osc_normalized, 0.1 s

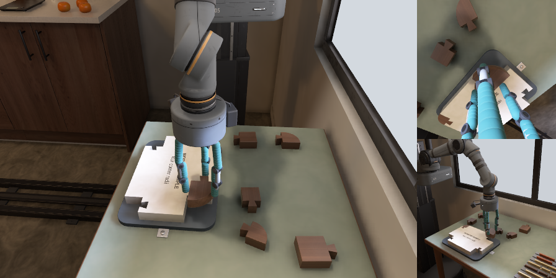R 630 -96 87, -1 1 -100, 96 -27 -1, 57. Base. Camera 1110 -109 567, -80 5 -60, 7 100 -1

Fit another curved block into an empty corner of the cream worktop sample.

[0.014, -0.012, -0.006, 0.000, 0.000, 0.000, 0.25, 0.000, 0.000, 0.000]
